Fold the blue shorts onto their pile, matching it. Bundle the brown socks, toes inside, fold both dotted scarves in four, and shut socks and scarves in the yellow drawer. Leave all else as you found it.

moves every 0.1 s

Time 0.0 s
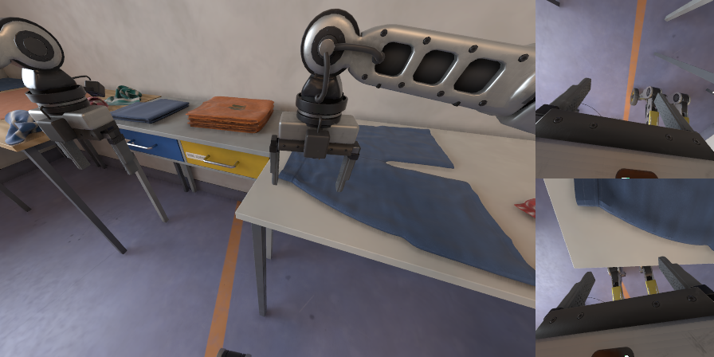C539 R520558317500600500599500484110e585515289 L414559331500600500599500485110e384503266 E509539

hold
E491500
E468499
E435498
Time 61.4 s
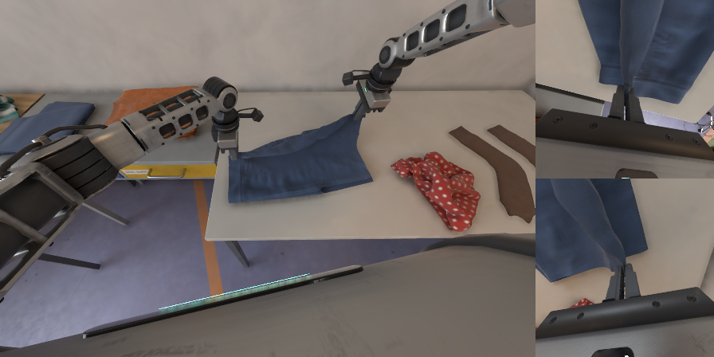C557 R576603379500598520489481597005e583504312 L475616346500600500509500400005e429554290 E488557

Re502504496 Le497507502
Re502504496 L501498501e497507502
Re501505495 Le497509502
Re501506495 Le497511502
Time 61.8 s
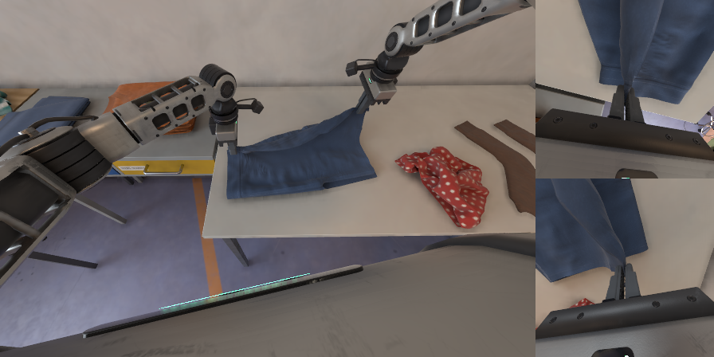C557 R576596379500598520489480597005e583499310 L475609346500600500509500400005e428551291 E488557

Re502507494 Le497511502
Re502508494 Le497511502
Re502509494 Le497511502
Re502509494 Le497511502
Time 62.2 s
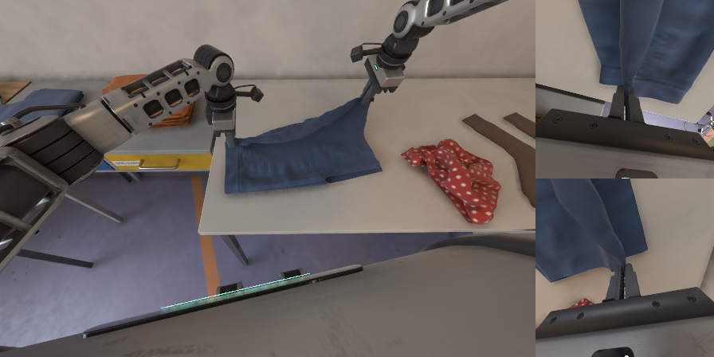C557 R576587379500598520489480597005e584495308 L475600346500600500509500400005e427548292 E488557

Re501510494 Le498511502
Re501510494 Le498512502
Re501511494 Le498512502
Re501511494 Le499511502
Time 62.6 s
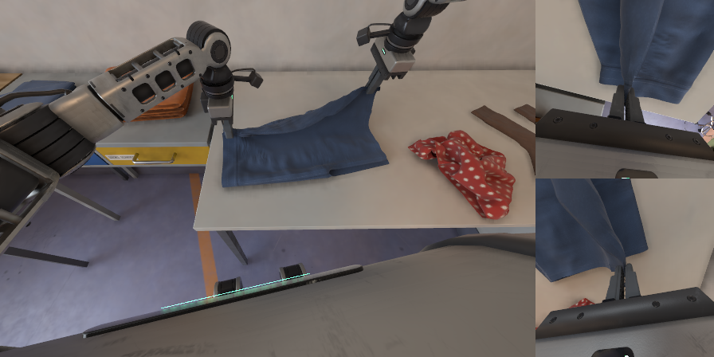C557 R576578379500598520489481597005e584490305 L475591346500600500509500400005e426544293 E488557

Re501511494 L500500500e499511502
Re500511494 Le499511502
Re500511495 L500500500e499509502
Re501509496 Le500507501
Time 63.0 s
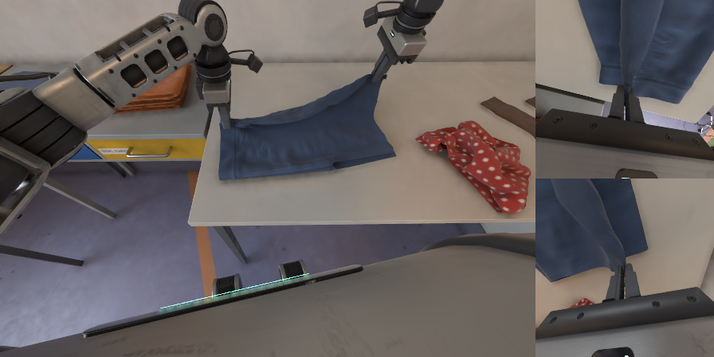C557 R576570379500598520489480597005e585487303 L475583346500600500509500400005e426540294 E488557

Re501507497 L500500500e500506501
R500501500 Le501505501
L500501500
hold
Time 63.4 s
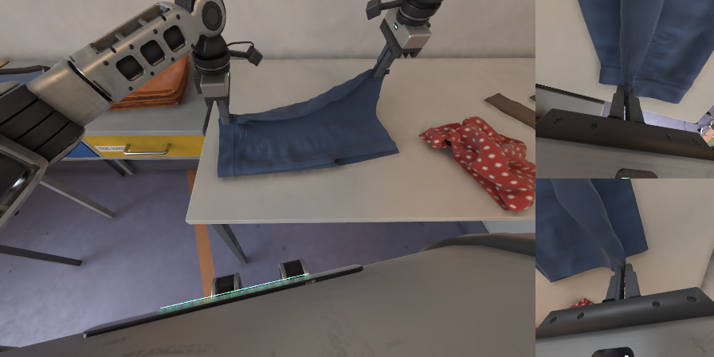C557 R576567379500598520489480597005e585486302 L475580346500600500509500400005e426539294 E488557

hold
hold
hold
R500503502 L500502501
R500507504e503509503 L499503502
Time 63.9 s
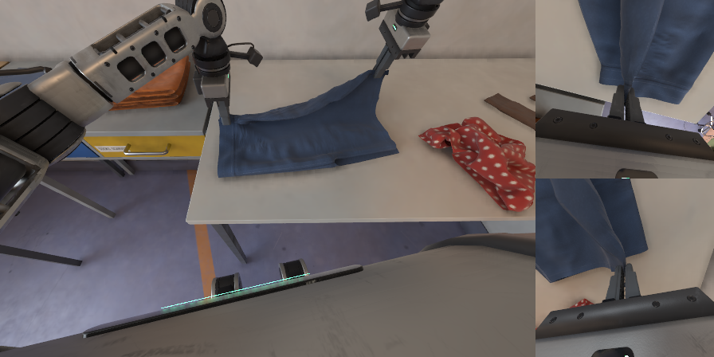C557 R576568379500598520489481597005e585487302 L475581346500600500509500400005e426539294 E488557

R500511506e505513505 L499505503
R500514507e506516506 L500506503
R500517508e504517508 L500508503
R500519508501500500500e504518508 L499509504
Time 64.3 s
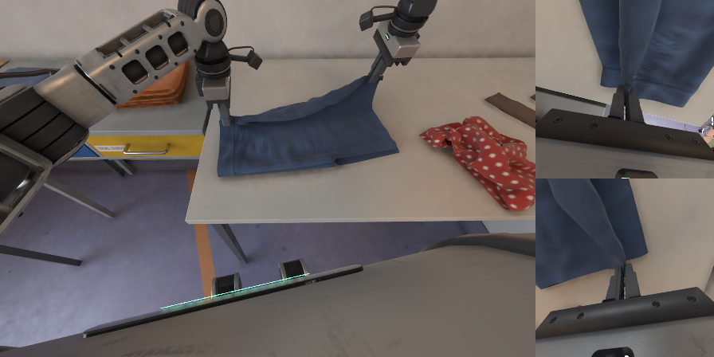C557 R576573382500598519489481598005e586493305 L475583347500600500509500400005e427540294 E488557

R500519508503500500500e506517506 L500509504
R500520507504500500500e507516504 L500509503
R499520507505500500500e506513503 L500509503
R499519507507500500500e505510503 L500509504
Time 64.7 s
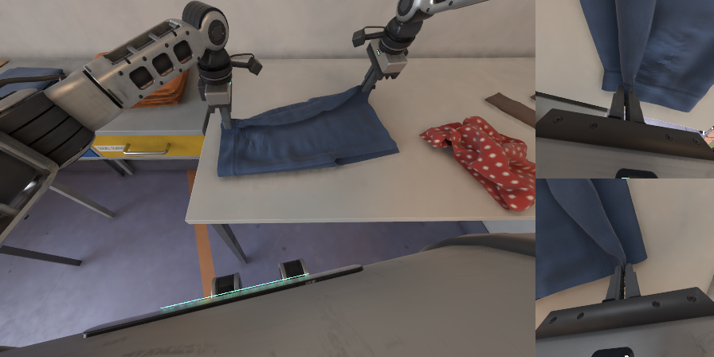C557 R576583386500597525489475596005e589500307 L474587349500600500509500400005e428541294 E488557

R499517506507499500500e504507501 L500508503500499499500
R500514504505499500500e501505501 L500507502
R500510503504500500500 L499505502
R499507502 L500503501
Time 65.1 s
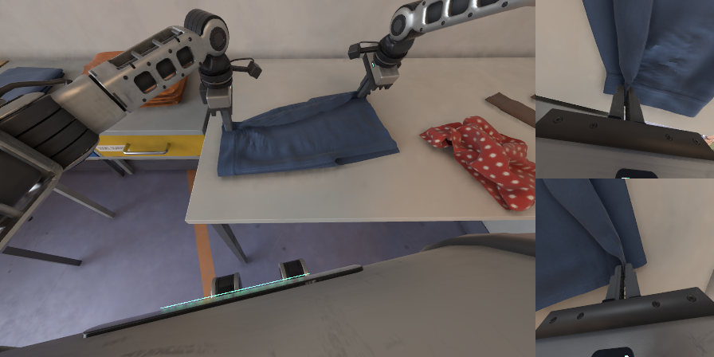C557 R576588387500595532489468594005e590502308 L474589350501600500510500400005e429542294 E488557

hold
L500501500
R501500500
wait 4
R500500501501500500510 L500500501
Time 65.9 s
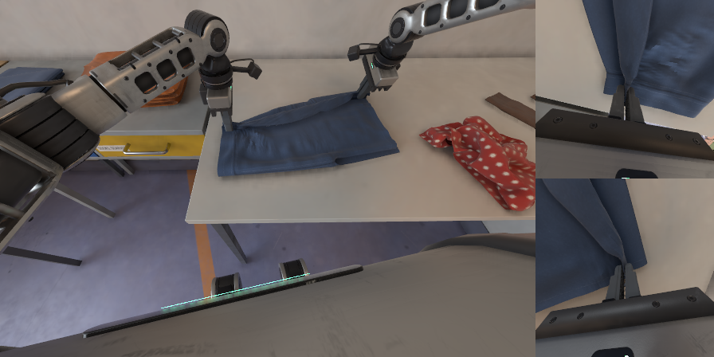C557 R576589387500595532489468594005e590502308 L474590350501600500510500400005e429543294 E488557

L500500502500500500510
R500499502502500500500 L500500503
R500497504502500500512 L500500504500500500512
R499497505502500500500 L500499505
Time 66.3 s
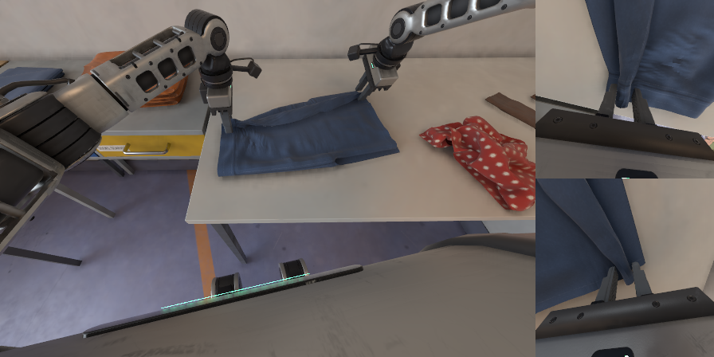C557 R576588388500594535489466593027e590502308 L474590351501600500510500400027e430542295 E488557

R499497505502500500512 L500499506500500500512
R500498506503500500500 L500499507
R500497507503500501506 L499499507501500500505
R499498508503500501500 L499499508
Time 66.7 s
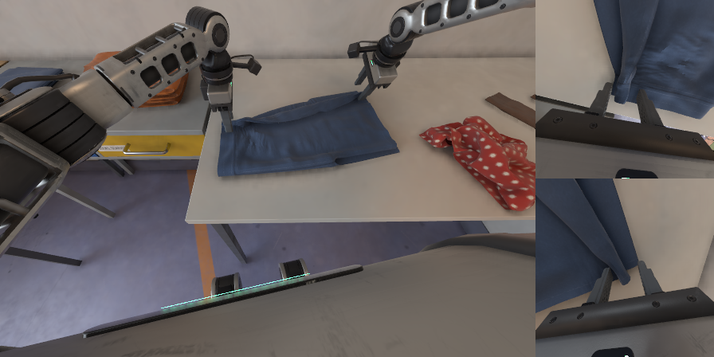C557 R576587391499593538489462592045e589502308 L474589354501600500510500400044e432541295 E488557

R499498508504500500500 L500499508502500500500
R498498509505500500500 L500500510503500500500
R498498511505500500500 L499500511503500500500
R499498512505500500500 L499499512504500501500
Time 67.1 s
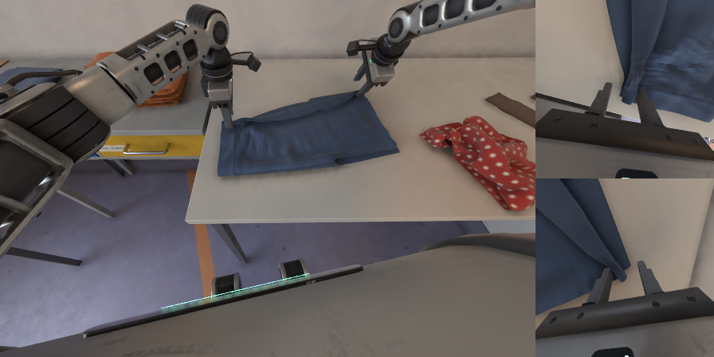C557 R575586395499590544489456589045e589503309 L474589358501600503510503401044e434540296 E488557

R499498513506500500500 L499499512504500501500
R499498512506500500500 L499499511504500500500
R499498510506500500500 L499499511504500500500
R499496509506500500500 L500496511505500500500
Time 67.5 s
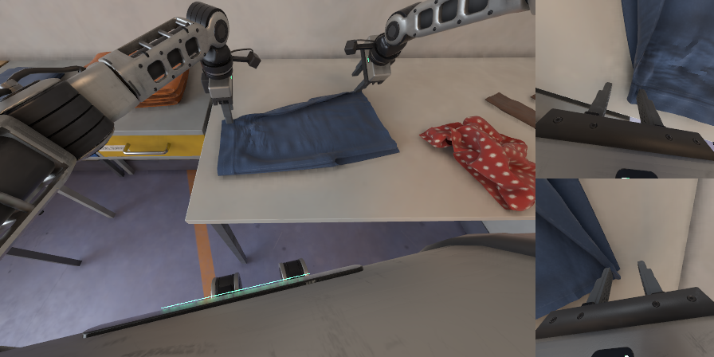C557 R575585400499586552489449585045e587504309 L474589363500600509509509401044e436539296 E488557

R500493508506500500500 L500494510506500500500
R500489507506500500500 L499490509507500500500
R500486506506500500500 L499488509507500500500
R500486505505500500500e504494495 L499487508506500500500
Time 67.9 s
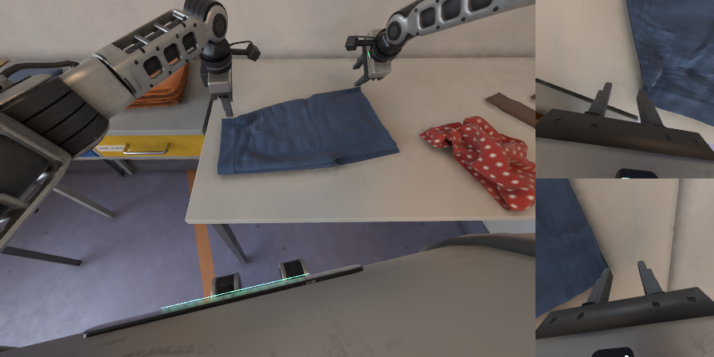C557 R575581403499581559489441580045e587501309 L473585367500598519509519402044e434538296 E488557

R500487504504500500500 L500488506505500500500
R500491502503500500500 L500491504504500500500
R500494501502500500500 L500494502
R500496501 L500497501501500500500
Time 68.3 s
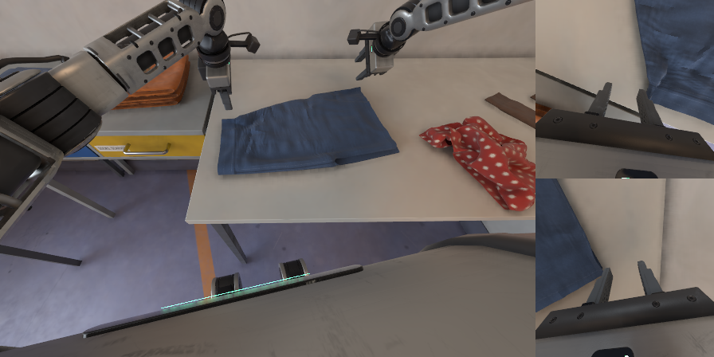C557 R575577404499578563489437577045e588500308 L473581369500597524509524403044e433537296 E488557

hold
L499500500
hold
hold
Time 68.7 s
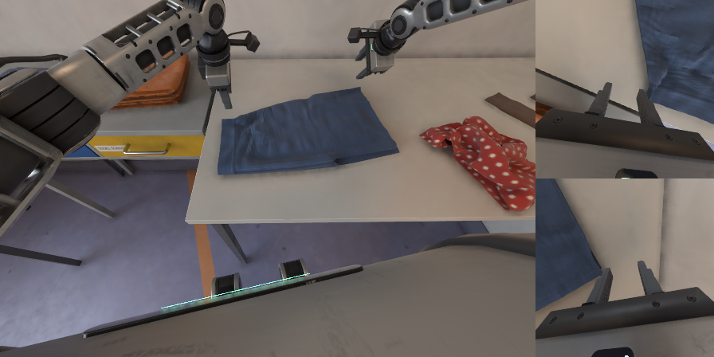C557 R575576404499578563489437577045e588499308 L473580369500597525509525404044e433537296 E488557

hold
R500499500 L500499500
R500495500e503496500 L500494500e500492500
R500488500e502489500 L500487500e500485500
R500482500e500482500 L500481500e500480500
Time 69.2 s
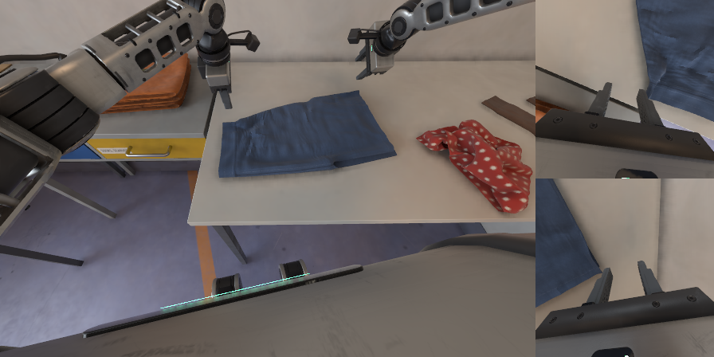C557 R575577404499578563489437577045e589501308 L473580369500597525509525404044e433537296 E488557

R499476500e500478499 L500478500e500478500
R500472500e501476498 L500473500e500475500
R500475500e501478499 L500475500e500477500
R500479500e500479500 L500479500e500479500
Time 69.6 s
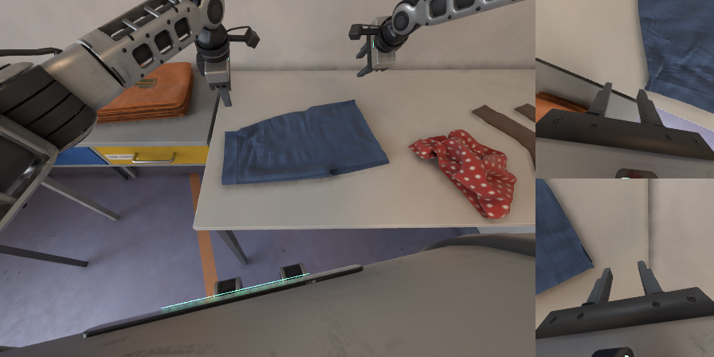C557 R575575405499578563489437577045e589501307 L473578369500597525509525404044e433536297 E488557

R500480500e500479500 L500481500e500480500
R500480500e500479500 L500480500e500480500
R500479500e500479500 L500479500e500479500
R500480500e500479500 L500479500e500479500
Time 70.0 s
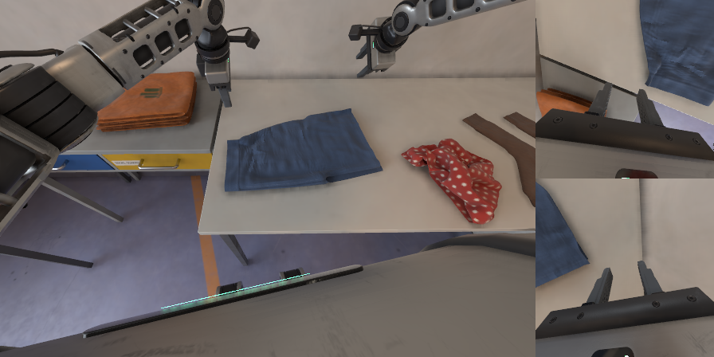C557 R575575404499578563489437577045e589501307 L473579369500597525509525404044e433536297 E488557

R500479500e500478500 L500478500e500478500
R500478500e500478500 L500478500e500478500
R500479500e500478500 L500479500e500479500
R500479500e500478500 L500479500e500478500
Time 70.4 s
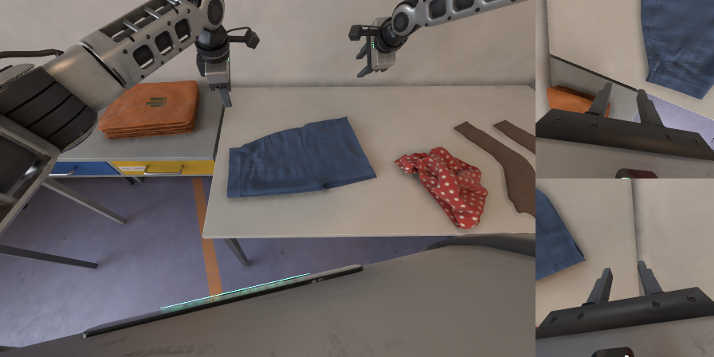C557 R575575404499578563489437577045e589501307 L473579369500597525509525404044e433537297 E488557

R500479500e500478500 L500479500e500478500
R500482500e499479501 L500482500e500480500
R500488500e499484501 L500488500e500485500
R500495500 L500495500
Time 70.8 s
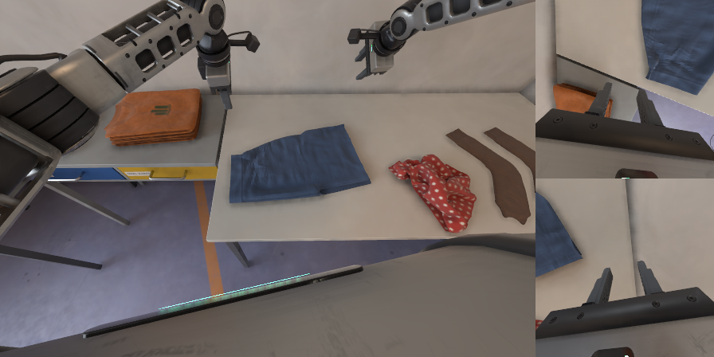C557 R575577404499578563489437577045e589500308 L473580369500597525509525404044e433536297 E488557

R500499500
hold
hold
hold
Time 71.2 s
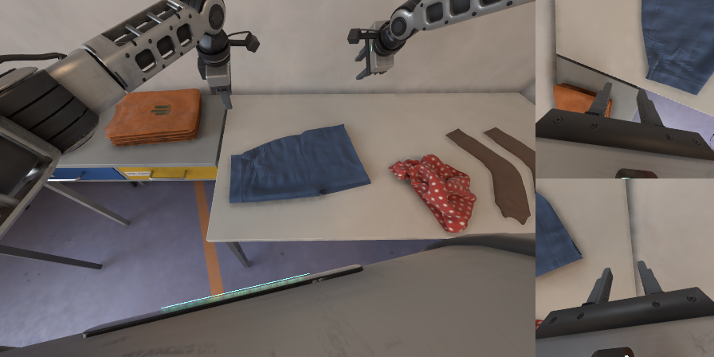C557 R575577404499578563489437577045e589500307 L473581369500597525509525404044e433536296 E488557

hold
B500500507
B500500523
R499499501 L499500500 B500500540
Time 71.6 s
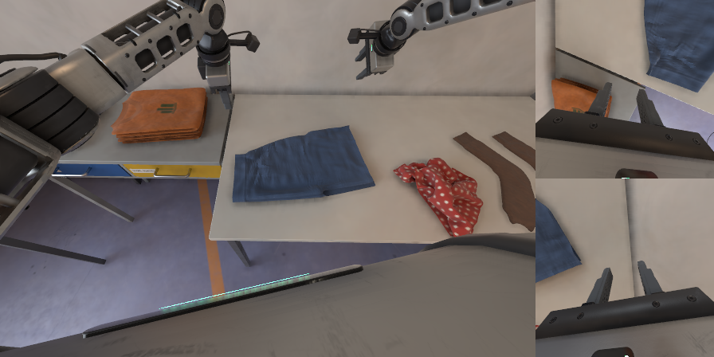C557 R574577404499578563489437577045e590500306 L473580369500597525509525404044e433536298 E488557

R497499501 L498500500 B500500554
L498500500 B500500562
R499500500 B500500564
B500500558
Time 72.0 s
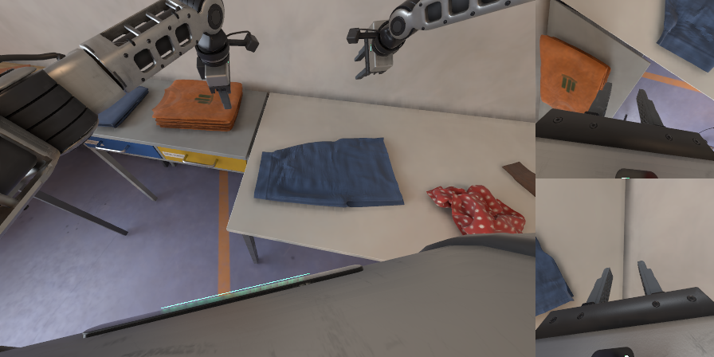C557 R574577405499578563489437577045e590500306 L473580369500597525509525404044e434536298 E488557

B500500547
B500500531
R502499499 B500500513
R503499499 L502500500
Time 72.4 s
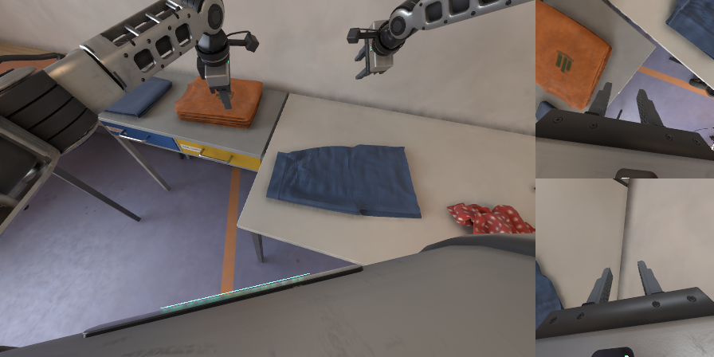C557 R574576404500578563489437577045e588500308 L473580369500597525509525404044e432536296 E488557

hold
hold
hold
R500500500 L500500500 E502498
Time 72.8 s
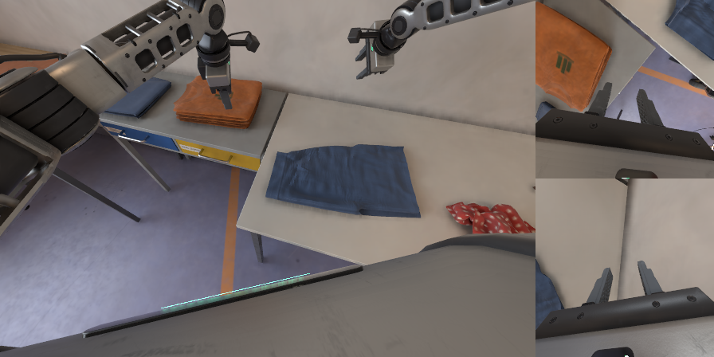C557 R575576404499578563489437577045e589500307 L473581369500597525509525404044e433536296 E488557

E516484
E536464
E549452
E542459
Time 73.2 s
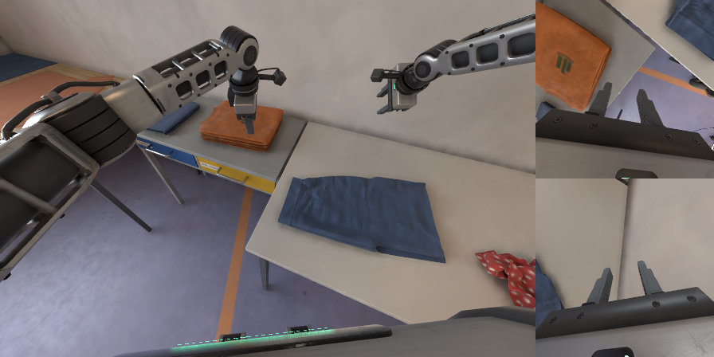C549 R598579390508578562500437578045e599503292 L493583370503597524496525403044e442539303 E497549

hold
hold
hold
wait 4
R501499500
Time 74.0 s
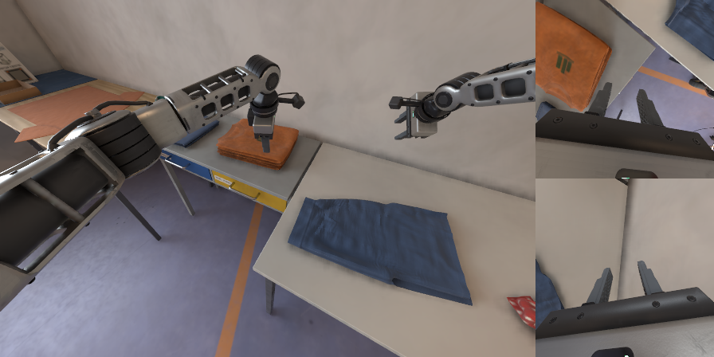C546 R608580383512578562505437578045e602504285 L501584369505597524490525404044e447540306 E500546

R504497499
R508494498501500499500
R514490497503500498500
R519487495503500498500
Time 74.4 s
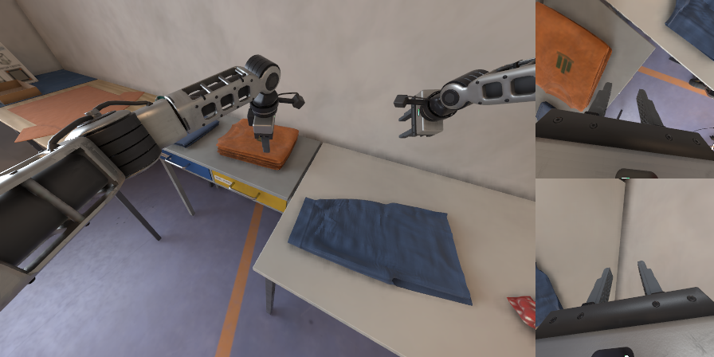C546 R611578383513576563504436577045e604503283 L501584369505597524490525404044e447540306 E500546

R524484492503500497500e510492486
R527482490504500497500e511491483
R530481488505499497500e513492480
R533481485505499497500
